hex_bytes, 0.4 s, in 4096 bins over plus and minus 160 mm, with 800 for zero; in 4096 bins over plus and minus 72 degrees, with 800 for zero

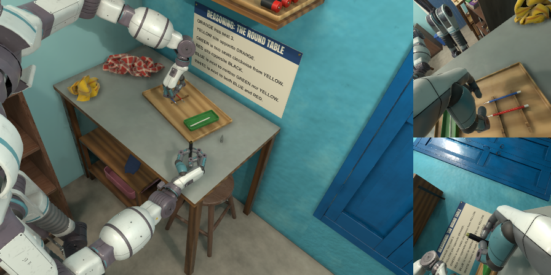R 20 1005 897, -6 -25 97, 100 -2 6, 0, tips 24 43 134, 27 68 136, 8 56 79. L -62 1032 1282, 23 95 23, 60 -32 73, 13, tips 24 -34 133, 26 -81 135, 9 -54 93. Base. Camera 1110, 6 72 69, 100 -8 0

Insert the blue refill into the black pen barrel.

800800800800800800FFE8008008008008008008008008008EE7B78497D37C990FE748088027FE80A8317FC800800800800800800
